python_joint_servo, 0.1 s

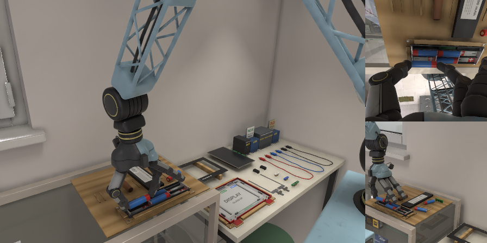R joints -51 35 -35 116 24 39 99, 590 202 56, -2 -9 -100, -13 -99 9, 61, tips 0 -48 176, 30 126 155, 0 37 179, -30 126 155. Torso joints 647. Camera 106 544 465, 65 -69 -31, -73 -69 1
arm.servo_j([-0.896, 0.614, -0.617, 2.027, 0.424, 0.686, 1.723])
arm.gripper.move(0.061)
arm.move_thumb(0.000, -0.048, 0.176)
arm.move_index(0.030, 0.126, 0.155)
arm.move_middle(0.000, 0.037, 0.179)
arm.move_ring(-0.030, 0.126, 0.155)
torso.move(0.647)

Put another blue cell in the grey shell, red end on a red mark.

arm.servo_j([-0.889, 0.622, -0.611, 2.030, 0.432, 0.675, 1.720])
arm.gripper.move(0.046)
arm.move_thumb(0.000, -0.044, 0.176)
arm.move_index(0.030, 0.126, 0.156)
arm.move_middle(0.000, 0.030, 0.178)
arm.move_ring(-0.030, 0.126, 0.156)
